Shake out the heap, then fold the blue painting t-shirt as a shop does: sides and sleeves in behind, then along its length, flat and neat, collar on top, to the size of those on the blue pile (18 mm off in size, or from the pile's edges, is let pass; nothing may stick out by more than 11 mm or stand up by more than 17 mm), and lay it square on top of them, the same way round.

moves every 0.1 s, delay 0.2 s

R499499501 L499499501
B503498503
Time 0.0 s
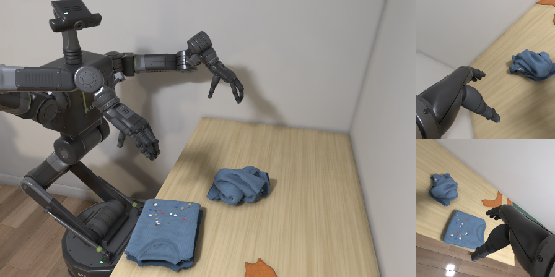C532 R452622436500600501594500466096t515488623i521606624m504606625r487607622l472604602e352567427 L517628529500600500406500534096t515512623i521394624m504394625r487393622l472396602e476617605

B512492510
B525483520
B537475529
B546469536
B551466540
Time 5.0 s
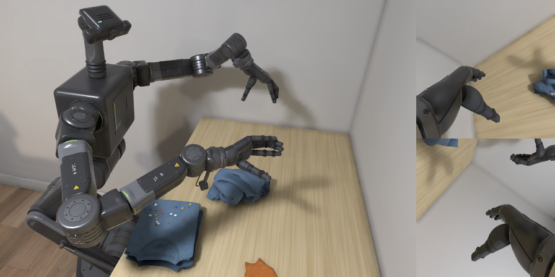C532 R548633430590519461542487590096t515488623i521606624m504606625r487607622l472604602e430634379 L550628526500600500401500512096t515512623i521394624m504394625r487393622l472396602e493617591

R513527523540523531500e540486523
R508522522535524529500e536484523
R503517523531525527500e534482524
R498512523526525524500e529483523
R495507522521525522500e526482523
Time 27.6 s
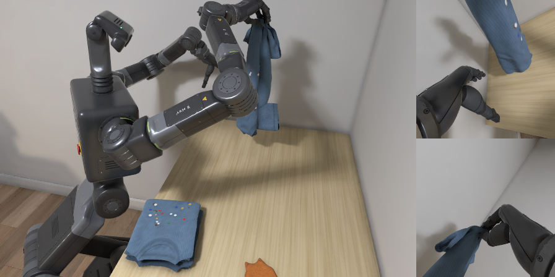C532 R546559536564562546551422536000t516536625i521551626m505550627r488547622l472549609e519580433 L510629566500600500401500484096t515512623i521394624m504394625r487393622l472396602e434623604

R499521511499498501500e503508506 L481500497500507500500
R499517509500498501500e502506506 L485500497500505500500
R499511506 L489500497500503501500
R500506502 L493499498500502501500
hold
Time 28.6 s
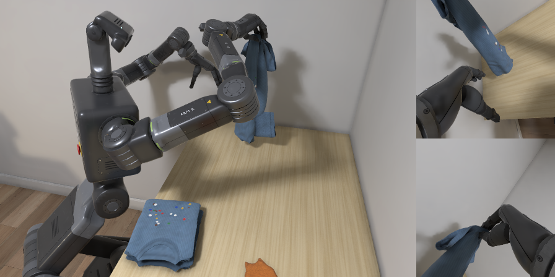C532 R546573544561564547551423539000t516536625i521551626m505550627r488547622l472549609e521586437 L498630565500600500400500497096t515512623i521394624m504394625r487393622l472396602e424625607

L499498498
R500498497
hold
hold
hold
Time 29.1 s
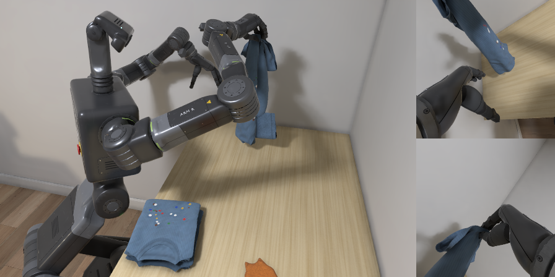C532 R546573544561564547551423539000t516536625i521551626m505550627r488547622l472549609e521586437 L498630565500600500400500497096t515512623i521394624m504394625r487393622l472396602e424625607

hold
hold
hold
hold
R499504495499500500500
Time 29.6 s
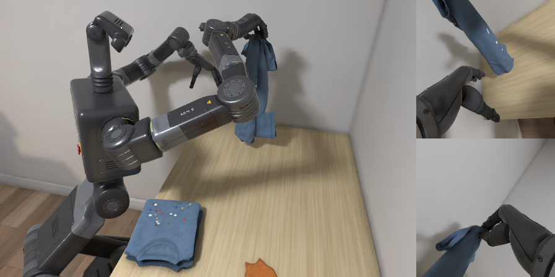C532 R547573544561564547551423539000t516536625i521551626m505550627r488547622l472549609e521586437 L498630565500600500400500497096t515512623i521394624m504394625r487393622l472396602e424625607

R498511492498499501500
R498519487498499502500
R498524484498499503500
R498529481498499503500
R498531479497499504500e505514479
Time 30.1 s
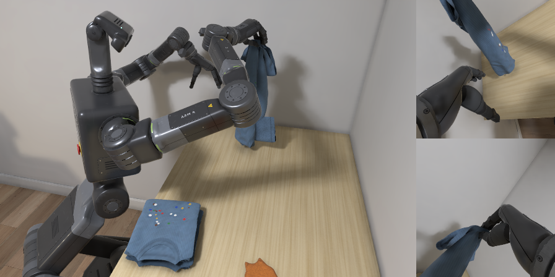C532 R546580540559567546552425542000t516536625i521551626m505550627r488547622l472549609e523589432 L498630565500600500400500497096t515512623i521394624m504394625r487393622l472396602e424625607

R498532477497499504500e504514477
R497532477497499504500e503513475
R497532477497499504500
R497531477496499504500
R497531476496499504500
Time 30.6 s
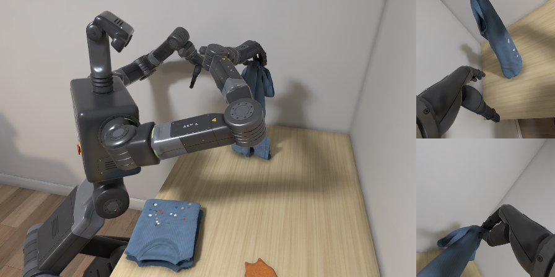C532 R545595530554572544555430545000t516536625i521551626m505550627r488547622l472549609e525595423 L498630565500600500400500497096t515512623i521394624m504394625r487393622l472396602e424625607

R497530475496498504500
R496530475497498504500
R496530474497499504500e496513473
R496530474496499503500e494510474
R496529474496499503500
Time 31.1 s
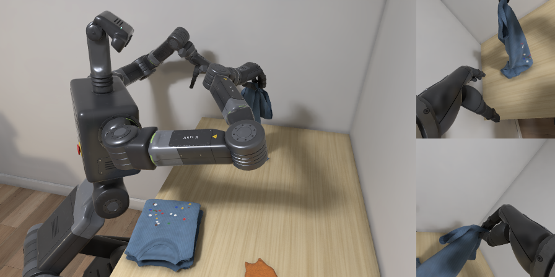C532 R543613517547578541559438551000t516536625i521551626m505550627r488547622l472549609e524605408 L498630565500600500400500497096t515512623i521394624m504394625r487393622l472396602e424625607

R496529473496499504500
R496529473496499504500
R496529473496499504500
R496529473497498504500
R496529472497499504500
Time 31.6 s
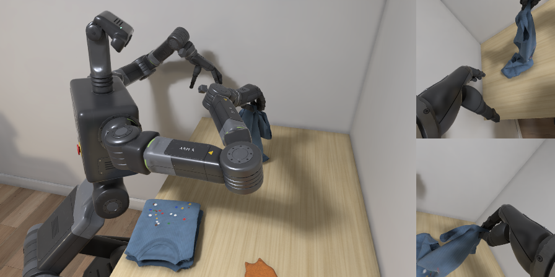C532 R542627504543583536562444555000t516536625i521551626m505550627r488547622l472549609e521610396 L498630565500600500400500497096t515512623i521394624m504394625r487393622l472396602e424625607

R496528471496499504500
R495527472496499504500e482504470
R495527471496499504500e480504471
R495527471496499504500
R496527471496498504500
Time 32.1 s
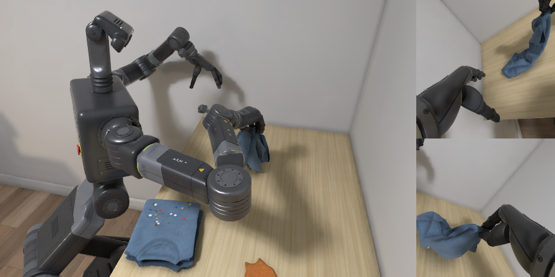C532 R540643490536588532564452560000t516536625i521551626m505550627r488547622l472549609e513616382 L498630565500600500400500497096t515512623i521394624m504394625r487393622l472396602e424625607

R496526471497499504500
R495526470497499504500
R494526471496499504500
R495526470496499504500
R495525470496499504500
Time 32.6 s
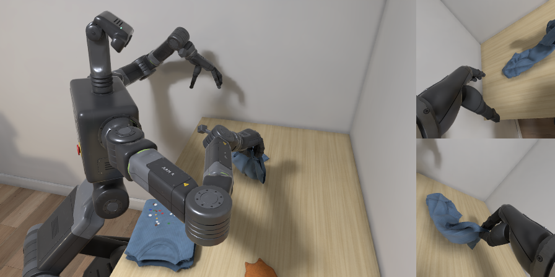C532 R537658474528592527566461564000t516536625i521551626m505550627r488547622l472549609e499619366 L498630564500600500400500497096t515512623i521394624m504394625r487393622l472396602e424625607

R496525470496498504500
R495525470496498504500
R495524470496498504500
R495524469496499504500
R495523469496499504500
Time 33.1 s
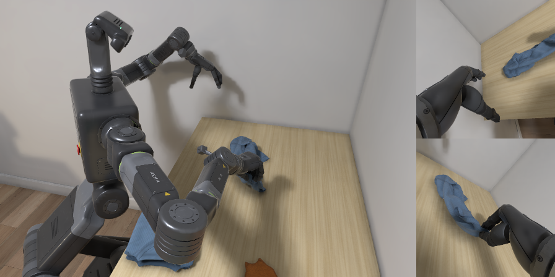C532 R535670460522595522566469568000t516536625i521551626m505550627r488547622l472549609e488619358 L498630564500600500400500497096t515512623i521394624m504394625r487393622l472396602e424625607

R495522468496498504500
R495522468495498504500
R496520470496499503500
R496518474496499503500
R496514479497499503500
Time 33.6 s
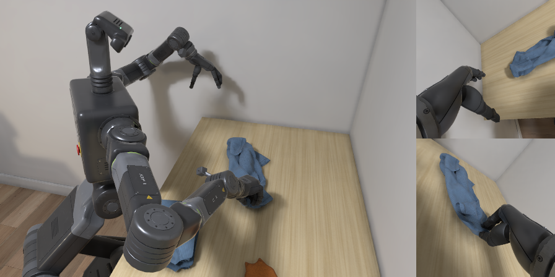C532 R532682443515598516566478572000t516536625i521551626m505550627r488547622l472549609e476616352 L498630564500600500400500497096t515512623i521394624m504394625r487393622l472396602e424625607

R497509485498499502500
R498504492
hold
hold
hold
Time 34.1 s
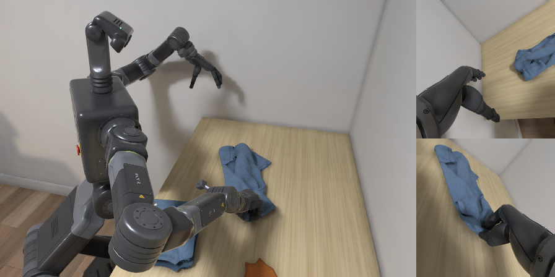C532 R531688435512598513566482573000t516536625i521551626m505550627r488547622l472549609e471614350 L498630564500600500400500497096t515512623i521394624m504394625r487393622l472396602e424625607

R500499501
hold
R500500502
R500500503
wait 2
Rt504539480
Rt503533484i498482491m500492494r499503500l499503500
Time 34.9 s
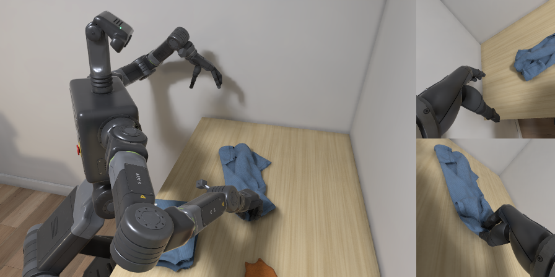C532 R531688436512598513566483573000t516536625i521551626m505550627r488547622l472549609e471614350 L498630564500600500400500497096t515512623i521394624m504394625r487393622l472396602e424625607

Rt500510495i500500498m499507498r499514502l498513502
Rt499486500i500520500m499522499r499524501l499525501
Rt499478501i499523500m499525500r500524500l501526499
Rt499476501i499520499m500519500r501516499
Rt500488500i500511499r501509499l502508499
Rt500497500
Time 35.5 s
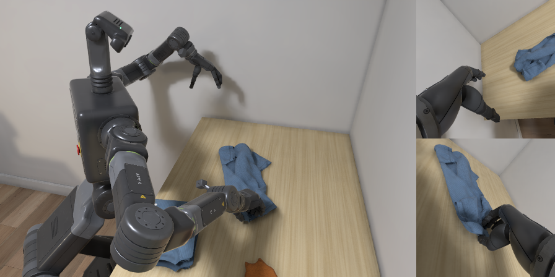C532 R531688436512598513566483573035t515522625i521571626m504573626r487573623l471575610e471614350 L498630564500600500400500497096t515512623i521394624m504394625r487393622l472396602e424625607

Ri500502500
Rt500501500
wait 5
R500496501
R500491501e497503500
R501485501
R502479501
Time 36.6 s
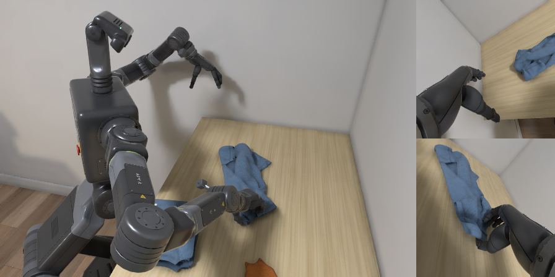C532 R531688436512598513566483573047t515516624i521578625m504578625r487579622l472580610e471614350 L498630564500600500400500497096t515512623i521394624m504394625r487393622l472396602e424625607

R503475501
R503474501
R502477502
R502482501
R501489501
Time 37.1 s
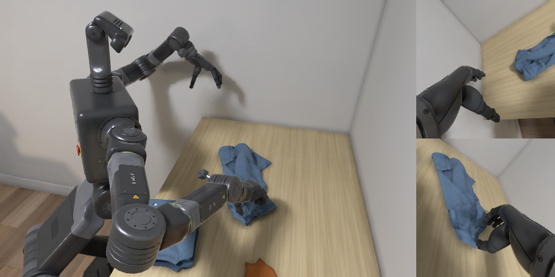C532 R532678436512598513566483573047t515516624i521578625m504578625r487579622l472580610e468613350 L498630564500600500400500497096t515512623i521394624m504394625r487393622l472396602e424625607

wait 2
R500499500
Lm500501500r500501500
R502496502 L501501499500498500500t500494501i500506501m500506500r500506500l500504502
R505490505499500500500 L503504496500496500500t500489501i500511501m500512500r500512500l500509504
R510482509499500501500 L505508492500494499500t500488501i500512501m500512500r500512500
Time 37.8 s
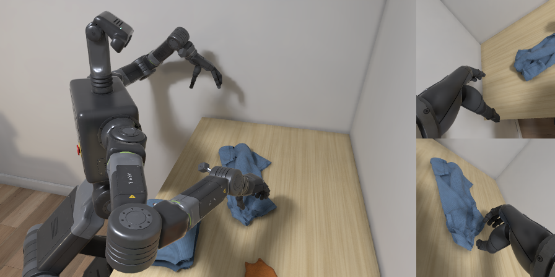C532 R533673436512598513566483573047t515516624i521578625m504578625r487579622l472580610e468613349 L498630564500600500400500497096t515512623i521394624m504394625r487393622l472396602e424625607

R514476513499500502500 L507511489500491499500t500487500i500512500m500512500r500512500l500504502
R517472517498500502500 L509515486500489500500t500488500i500511500m500512500r500512500l501506503
R519470521 L511517484500487500500t500488500i500510500m500512500r500512500l501511503e519502492
R520470523498500501500 L512518483500486500500t500488500i500511500m500512500r500512500l500515502
R520472524498500502500 L511517483500486500500t500496500i500502500m500501500r500505500l500509500e521500490
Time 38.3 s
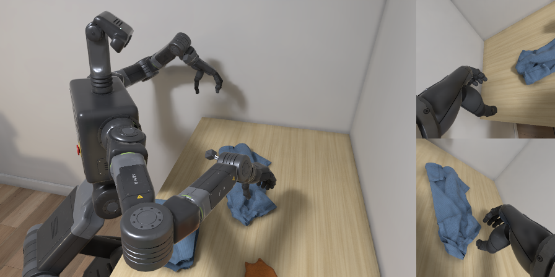C532 R539663442509599510566486574047t515516624i521578625m504578625r487579622l472580610e479616353 L501635559500600500402500482062t515492624i521415626m504415625r488414622l472407608e431627604

R519477526498500502500 L511518483500486500500t501484498i500508499m500503499r500504500l500506500e520496491
R518482527498500502500 L511518483500486500500t500499500i500504500m500503500l500502500e520492490
R517487528498500502500m500499500 L511518483500486500500t500498500i500503500m500503500r500502500l500502500e521491489
R517490529498501501500e532498527 L510516483500487499500t501486497i500509498m500507499l500501500e521490487
R516494532498501501500 L510517483500486500500t500501500i500499500m500501500e522490486
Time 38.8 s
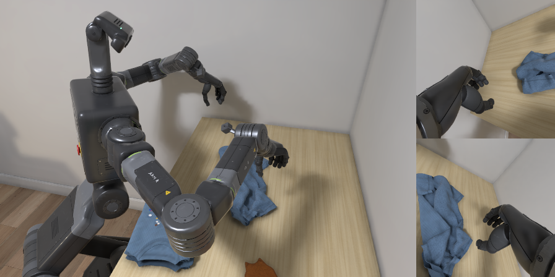C532 R548652453506600507567491574047t515516624i521578625m504578625r487579622l472580610e494618362 L507644551500600500408500460039t516478624i521425625m504422625r488423622l473421609e440625600

R516495533498501501500 L510517483500486500500t499505501i500498501e523490484
R516496534498501501500 L511518483500486500500i500495501e523490483
R516496534498501501500 L510517483500487499500i500499500e522491482
R515496535499501501500 L510516483500486499500e523491479
R515497537499501501500 L510517483500486500500e523491478
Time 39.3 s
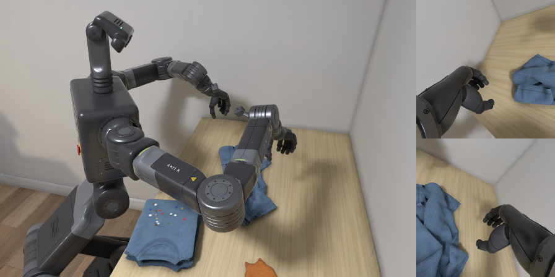C532 R557649468503600503568495573047t515516624i521578625m504577625r487579622l472580610e510617377 L513654542500600500420500440040t515480624i521425626m504425625r488424622l473422609e451620593

R515497537499501501500 L510516483500487500500e521491478
R514497535498501501500 L509515485500488500500e519491478
R510497528 L507511488500490500500e514492483
R506498522499501500500 L504509491500493500500e511494486
R503499514 L502505494500496499500e506496492
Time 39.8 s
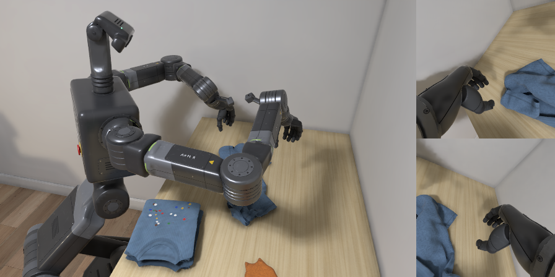C532 R566648486500600501569500572047t515516624i521578625m504577625r487579622l472580610e521616396 L519662534500600500437500423041t515481625i521425625m504425625r488424622l473422609e462616582

R501498507
hold
hold
hold
hold
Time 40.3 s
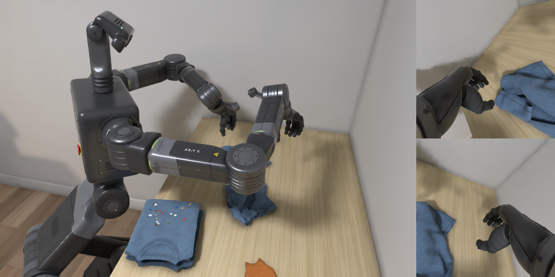C532 R568648493500600500570500572047t515516624i521578625m504577625r487579622l472580610e524615403 L521665531501600501442501418041t515481625i521425625m504425625r488424622l473422609e465614578

hold
R498499500 L498499502
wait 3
L499503501500499500500
L499507501e501497498
L500512500500498500500e502494497
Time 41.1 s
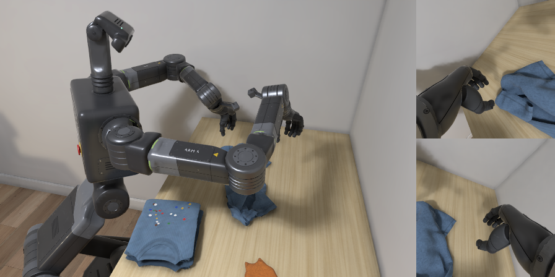C532 R568648493500600500570500572047t515516624i521578625m504577625r487579622l472580610e524615403 L520665531501600500442501418041t515481625i521425625m504425625r488424622l473422609e465614578

R498498500 L500514500500498500500e503497496
L500518500499498500500
L500519500499497500500
L500521500500497500500
L500521500500497500500
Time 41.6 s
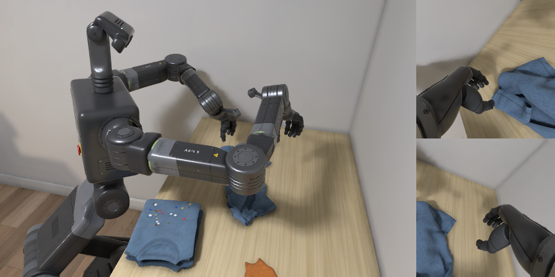C532 R568648492500600500570500572047t515516624i521578625m504577625r487579622l472580610e524616402 L521674531500600500446500416041t515481625i521425625m504425625r488424622l473422609e466615577

L501519500500497500500
L501517500
L500513500500498500500
L499509501
L499504501
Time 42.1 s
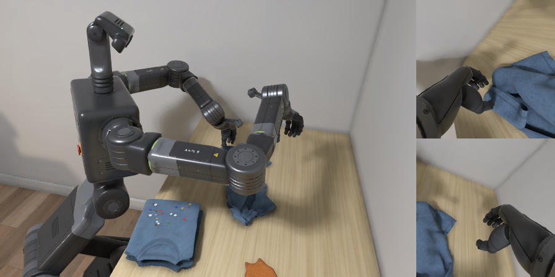C532 R568648492500600500570500572047t515516624i521578625m504577625r487579622l472580610e524615402 L522683531500600500449500414041t515481625i521425625m504425625r488424622l473422609e467621575

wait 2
L499499500
hold
Lt500494500i500505500m500505500r500505500l500505500
hold
Lt500494500i500505500m500505500r500505500l500505500
Lt500495500i500505500m500505500r500505500l500505500
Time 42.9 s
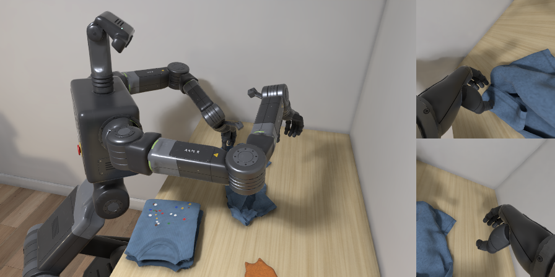C532 R568648492500600500570500572047t515516624i521578625m504577625r487579622l472580610e524615402 L522685531500600500450500413035t515478625i521428625m504427625r488427622l472425609e467622574

Lt500495500i500505500m500505500r500505500l500505500
Lt500495500i500505500m500505500r500505500l500505500
Lt500495500i500505500m500505500r500505500l500505500
Lt500495500i500505500m500505500r500505500l500505500
Lt500495500i500505500m500505500r500505500l500505500
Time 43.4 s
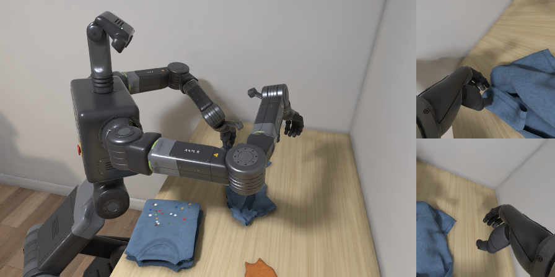C532 R568648493500600500570500572047t515516624i521578625m504577625r487579622l472580610e524615402 L522685531500600500450500413019t515470625i521436625m504435625r488435622l472433609e467622574

Lt500495500i500506500m500505500r500505500l500505500
Lt500495500i500506500m500505500r500505500l500505500
Lt500494500i500506500m500505500r500505500l500505500
Lt500494500i500506500m500505500r500505500l500505500
Lt500493499i500506499m500505500r500505500l500505500
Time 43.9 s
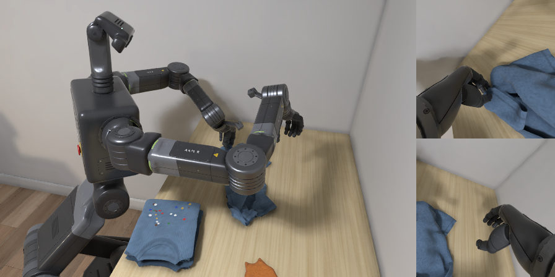C532 R568648493500600500570500572047t515516624i521578625m504577625r487579622l472580610e524615402 L522685531500600500450500413005t515463625i521443626m504442625r488442622l472440609e467622574

Lt500493499i500508498m500506500r500506500l501506500
Lt500495499m500506499r500506500l501506500
Li499504499m500503499
Lt501480493i498511496m501506497
Lt503466485i498518492m501509495
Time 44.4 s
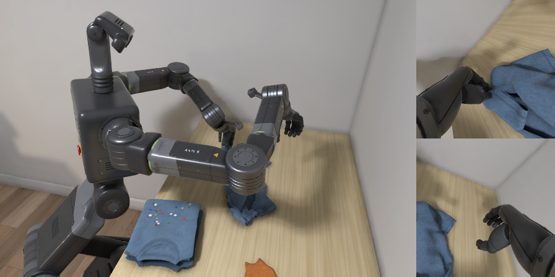C532 R568648493500600500570500572047t515516624i521578625m504577625r487579622l472580610e524615402 L522685531500600500450500413000t515462626i522448626m504448627r488451622l472449609e467622574

Lt505457477i498524488m501512493
hold
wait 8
L498498500
L497493501500500498500
L495486501500500496500e497491505
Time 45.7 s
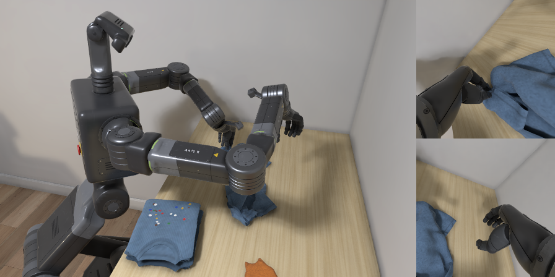C532 R568648493500600500570500572047t515516624i521578625m504577625r487579622l472580610e524615402 L522685531500600500450500413000t515460626i521448626m506449626r488453622l473451609e467622574

L493479502499500494500e495487508
L490476502499500493500
L486479503499500492500
L483484503500501491500
L479491504501503491500
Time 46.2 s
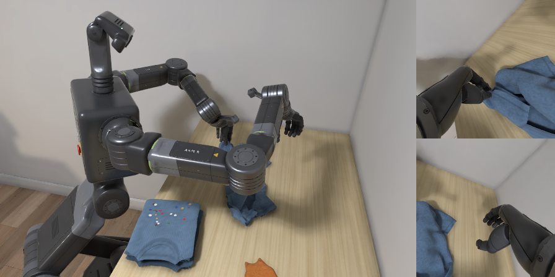C532 R568648492500600500570500572047t515516624i521578625m504577625r487579622l472580610e524615402 L520678531507600499450503413000t515460626i521448626m506449626r488453622l473451609e465618578

L476497504501505492500
L473500505501506492500
L471500504501507492500e485500516
L471500504501507492500e485499516
L472500504501506493500e487500512
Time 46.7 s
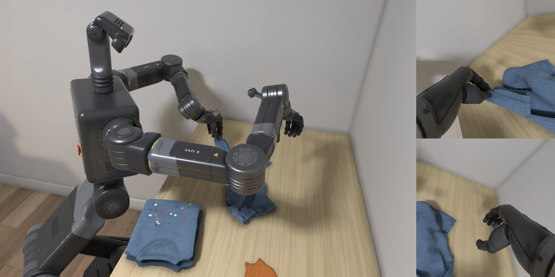C532 R568648493500600500570500572047t515516624i521578625m504577625r487579622l472580610e524615402 L509674533524597499445513417000t515460626i521448626m506449626r488453622l473451609e458617587

L473504505501505495500
L474507505501504496500
L475513505502504497500
L476517504502504497500
L478519504501504498500
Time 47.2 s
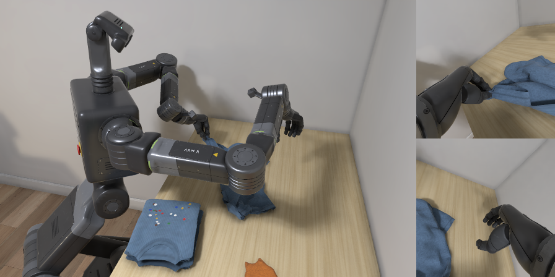C532 R568648493500600500570500572047t515516624i521578625m504577625r487579622l472580610e524615402 L496676535534594498439520423000t515460626i521448626m506449626r488453622l473451609e452620592

L481519504501503498500e493511505
L485517503501503498500e495509503
L489512502e497507502
L493506501
hold
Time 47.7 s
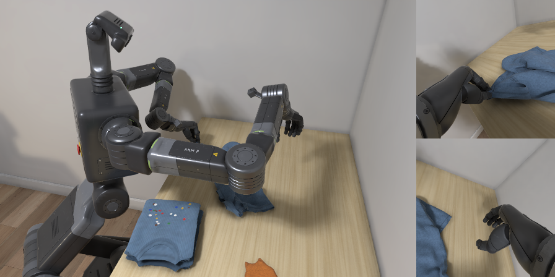C532 R568648493500600500570500572047t515516624i521578625m504577625r487579622l472580610e524615403 L487685537537593498435524428000t515460626i521448626m506449626r488453622l473451609e448626594

hold
hold
hold
R497502506
R495505512
R492509519500499500500
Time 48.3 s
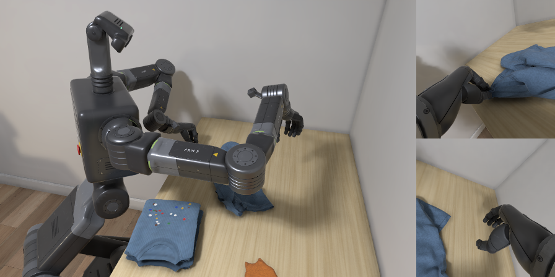C532 R568648493500600500570500572047t515516624i521578625m504577625r487579622l472580610e524615403 L486686537537593498435524428000t515460626i521448626m506449626r488453622l473451609e448626594

R490511523501499500500 L499500501
R488514527501499499500
R487517529
R487519529501499499500
R487520527
